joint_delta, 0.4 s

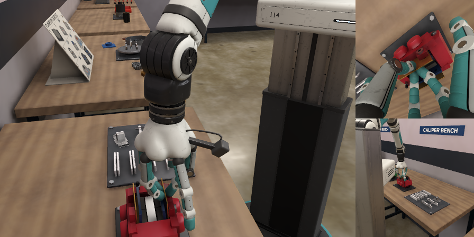R joints 0 61 76 -2 39 43, 710 -8 110, 7 -3 -100, 74 -67 7, 4, tips 0 -9 146, 89 -29 145, 7 8 147, -7 8 146, -89 -29 145. Torso joints 913. Base. Camera 1065 306 499, -70 -55 -45, -61 79 -1

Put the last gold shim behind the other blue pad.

R500501500501500499509t500497499i501500500m502504500r496506501l500500500 B500500500
